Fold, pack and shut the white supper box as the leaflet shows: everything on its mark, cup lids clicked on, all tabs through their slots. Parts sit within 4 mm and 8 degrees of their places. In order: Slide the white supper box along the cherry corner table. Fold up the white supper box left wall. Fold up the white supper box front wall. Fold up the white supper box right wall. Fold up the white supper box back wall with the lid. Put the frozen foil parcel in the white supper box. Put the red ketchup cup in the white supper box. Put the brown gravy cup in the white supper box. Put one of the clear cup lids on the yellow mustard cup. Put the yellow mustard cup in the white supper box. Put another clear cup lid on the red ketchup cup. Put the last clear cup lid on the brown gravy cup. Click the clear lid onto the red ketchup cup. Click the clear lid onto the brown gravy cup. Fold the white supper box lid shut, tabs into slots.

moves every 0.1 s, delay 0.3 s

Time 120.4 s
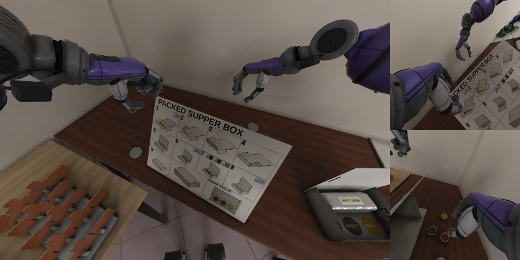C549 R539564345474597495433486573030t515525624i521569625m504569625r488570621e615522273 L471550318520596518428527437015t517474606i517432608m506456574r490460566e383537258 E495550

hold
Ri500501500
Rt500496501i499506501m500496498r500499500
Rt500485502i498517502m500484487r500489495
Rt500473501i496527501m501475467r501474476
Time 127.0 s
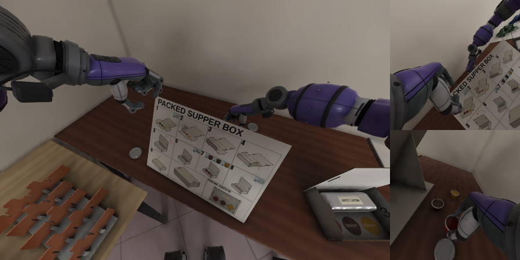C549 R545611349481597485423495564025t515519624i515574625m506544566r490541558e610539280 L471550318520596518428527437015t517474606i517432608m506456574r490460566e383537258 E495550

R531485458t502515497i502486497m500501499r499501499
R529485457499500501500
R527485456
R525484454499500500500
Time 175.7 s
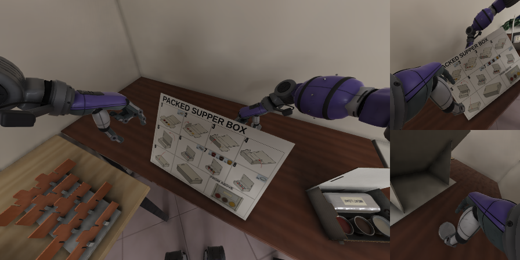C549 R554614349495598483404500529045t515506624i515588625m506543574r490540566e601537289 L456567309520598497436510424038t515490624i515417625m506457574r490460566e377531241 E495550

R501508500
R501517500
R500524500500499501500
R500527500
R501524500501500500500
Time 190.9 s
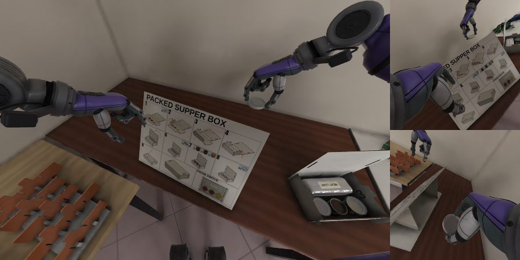C550 R549564338494599491416500554034t515512624i515577625m506545565r490542557e619520267 L456567309520598496436510424038t515490624i515417625m506457574r490460566e379531242 E495550

B465468447
B467469449
B470471453
B474474459
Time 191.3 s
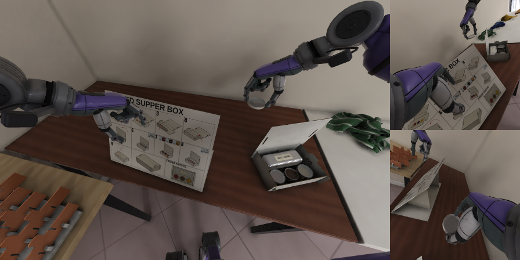C550 R549564338494599491416500554034t515512624i515577625m506545565r490542557e619520267 L456567309520598496436510424038t515490624i515417625m506457574r490460566e379531242 E495550

B478478466
B483483473
B489489482
B494494491
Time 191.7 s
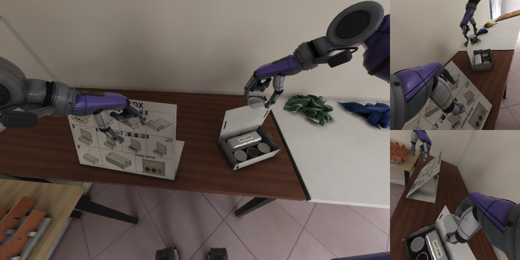C549 R549564338494599491416500554034t515512624i515577625m506545565r490542557e618520269 L456567309520598496436510424038t515490624i515417625m506457574r490460566e378531242 E495550

hold
hold
hold
hold
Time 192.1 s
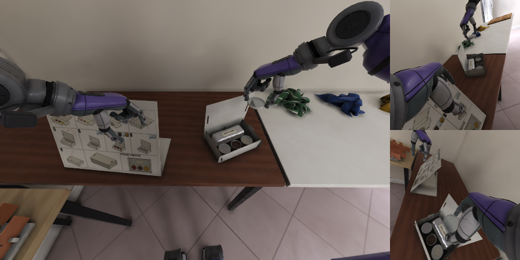C549 R549564338494599491416500554034t515512624i515577625m506545565r490542557e616520271 L456567309520598497436510424038t515490624i515417625m506457574r490460566e377531241 E495550

hold
R500511499500497500500
R498524499500494500500
R498537498500492500500
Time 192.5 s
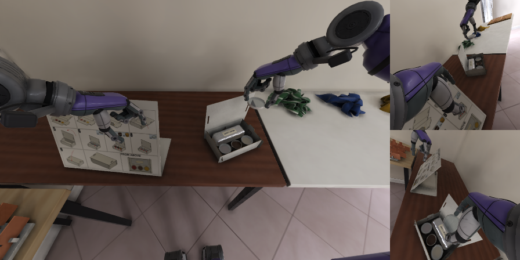C549 R549564338494599491416500554034t515512624i515577625m506545565r490542557e616520271 L456567309520598497436510424038t515490624i515417625m506457574r490460566e377531241 E495550

R498545497500490500500
R497550497500488500500
R497549498500488500500e492513513
R497550497500489500500e492513512
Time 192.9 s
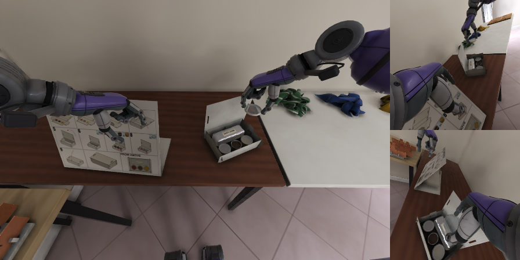C549 R548576337495599491411500546034t515512624i515577625m506545565r490542557e615525273 L456567309520598497436510424038t515490624i515417625m506457574r490460566e377531241 E495550

R498546497501490500500e492515511
R499538498500493500500
R499526499500496500500
R499514499
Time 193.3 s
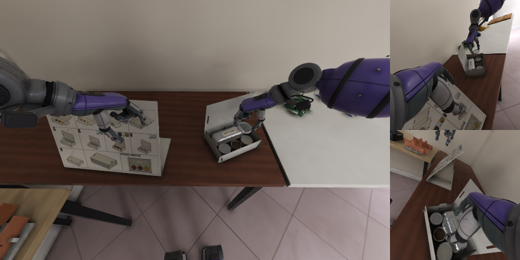C549 R547598335497599490404500529034t515512624i515577625m506545565r490542557e612531278 L456567309520598497436510424038t515490624i515417625m506457574r490460566e377531241 E495550

hold
hold
R500500500
hold
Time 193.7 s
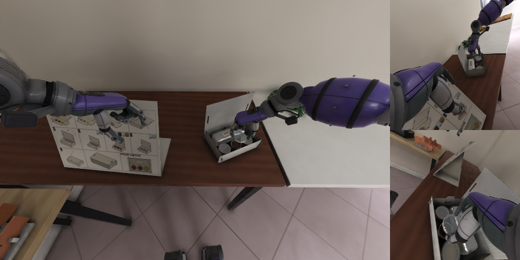C549 R547607335497599490403500524034t515512624i515577625m506545565r490542557e610534280 L456567309520598497436510424038t515490624i515417625m506457574r490460566e377531241 E495550

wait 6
R498511500
R497523501
R498528501
R500527500
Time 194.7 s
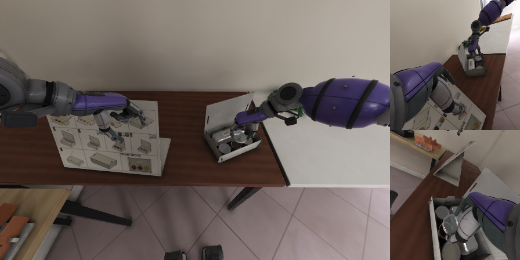C549 R547608335497599490403500524034t515512624i515577625m506545565r490542557e610535280 L456567309520598497436510424038t515490624i515417625m506457574r490460566e377531241 E495550

R500520500
R500511500
R500506500
Re499498502
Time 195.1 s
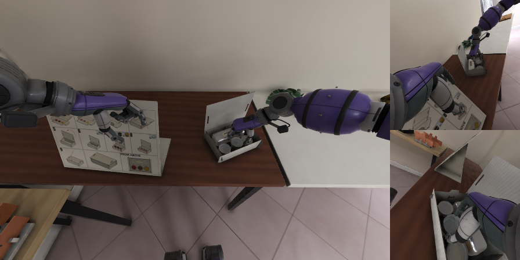C549 R546620335498599489403500524034t515512624i515577625m506545565r490542557e608540282 L456567309520598496436510424038t515490624i515417625m506457574r490460566e377531241 E495550

hold
Rt501508500
Rt501506500i500494499
Rt500502500i500498500
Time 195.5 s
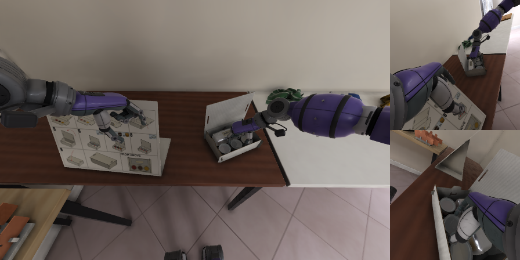C549 R546621335497599490403500524034t515512624i515576625m506545565r490542557e607540283 L456567309520598497436510424038t515490624i515417625m506457574r490460566e377531241 E495550

Rt499500500i500501500
Rt499499500i500502500
Rt500498500i500502500
Rt500497500i500502500
Rt500497500i500503500
Rt500499500i500504500m500499504r500499503
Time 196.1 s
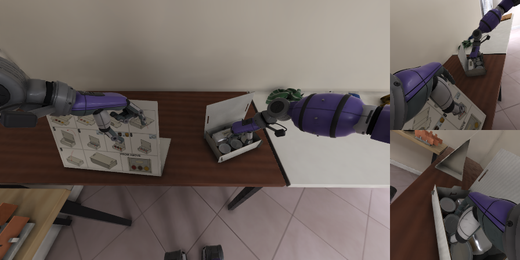C549 R546622335498599490403500524037t515510624i515579625m506545565r490542557e607540283 L456567309520598496436510424038t515490624i515417625m506457574r490460566e377531241 E495550

Rt500501500m500499506r500499505
Rt500502500i500502500m500499507r500499506
R501500500m500500505r500499505
R502500500m500500503
R502498500m500500502r500499502
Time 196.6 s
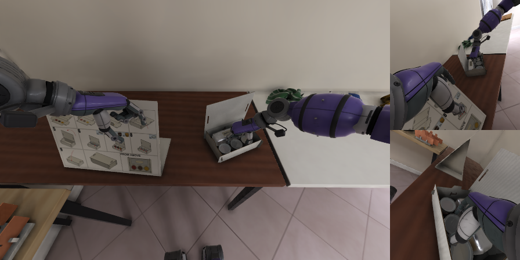C549 R546622335498599490403500524040t515509624i515583625m506544569r490541561e607540283 L456567309520598497436511424038t515490624i515417625m506457574r490460566e377531241 E495550

R501490500
R500480500
R502469500503501501500
R505460501505502503500
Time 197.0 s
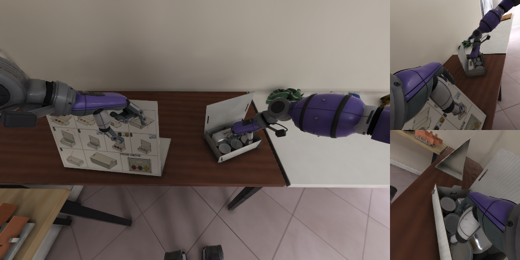C549 R547621335498599490403500524039t515510624i515583625m506544574r490540565e608539282 L456567309520598496436510424038t515490624i515417625m506457574r490460566e377531241 E495550

R508464501508502504500
R508475501508503504500
R505487501505502502500
hold
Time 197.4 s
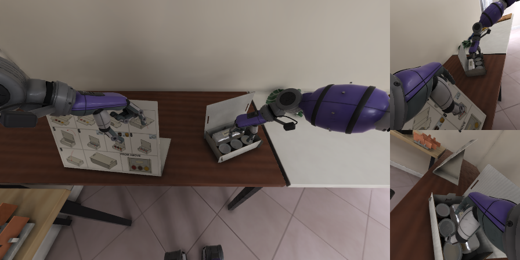C549 R548606336495600496403496526039t515510624i515583625m506544574r490540566e614534276 L456567309520598497436511424038t515490624i515417625m506457574r490460566e377531241 E495550

hold
hold
hold
hold
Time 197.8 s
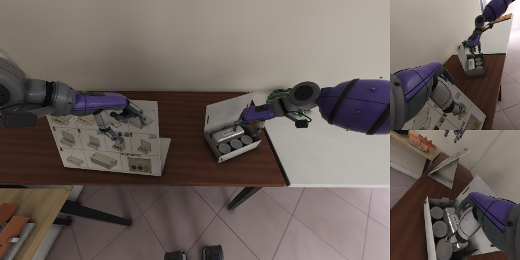C549 R550602336492600503404492527039t515510624i515583625m506544574r490540566e616533273 L456567309520598496436510424038t515490624i515417625m506457574r490460566e377531241 E495550

Ri500501500
Rt515508501i501511499m500500506r500500502
Rt543530494i503528494m498510532r500499515
Rt554554477i507548481m497553551r497525547
Rt537569460i509545475m498597528r493576547
Rt500567455i508526483m500597493r493598518
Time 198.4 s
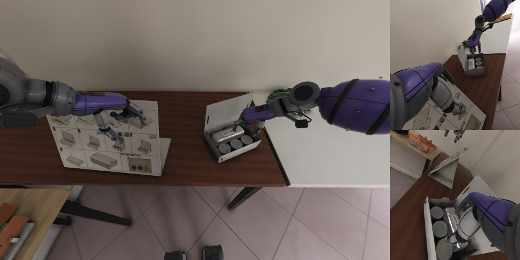C549 R550602336492600502404492527038t524514625i516590625m506543578r490540567e616533273 L456567309520598497436510424038t515490624i515417625m506457574r490460566e377531241 E495550

Rt484544469i505509492r495579483
Rt488517489i502505495m501511492r499527486
Rt498499503i497494507m500492506r500505495
Rt497485511i491464524m499455520r501477514
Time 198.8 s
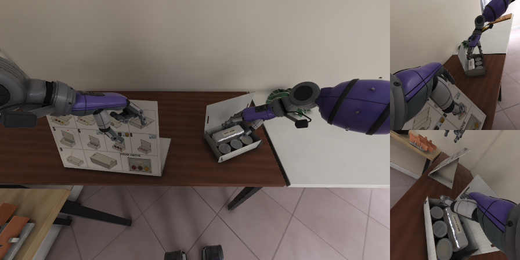C549 R550602336492600502404492527033t570593580i525639602m504644612r483624615e615533273 L456567309520598497436510424038t515490624i515417625m506457574r490460566e377531241 E495550

Rt487472513i491430528m500413501r504433512
Rt474461507i494425516m502410464r507408478
Rt469458495i500444501m503444454r506430452
Rt475469492r504471455
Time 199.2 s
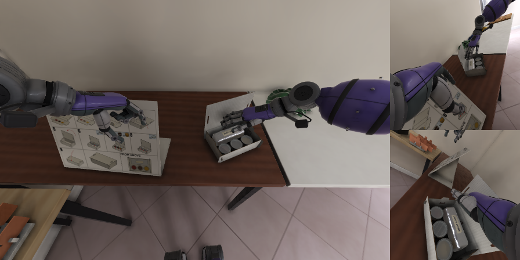C549 R550602336492600502404492527011t558593584i520619618m503619623r483625613e615533273 L456567309520598497436510424038t515490624i515417625m506457574r490460566e377531241 E495550

Rt486483495i501490497
Rt493497497i500497499m500499494r500499493
R501502500t497498499i500497499m500500495r500500496
R507508503i500499500e499499502
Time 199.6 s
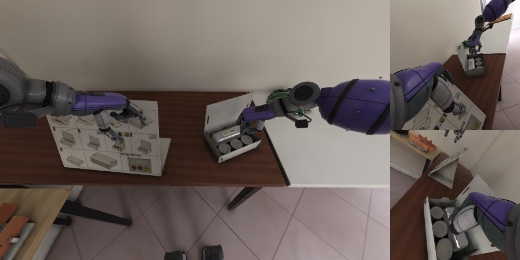C549 R550602336492600502404492527000t526547583i517552626m506544580r490540572e615533273 L456567309520598497436510424038t515490624i515417625m506457574r490460566e377531241 E495550

R513516507t499499499
R519524510
R523530511500500501500
R518528509
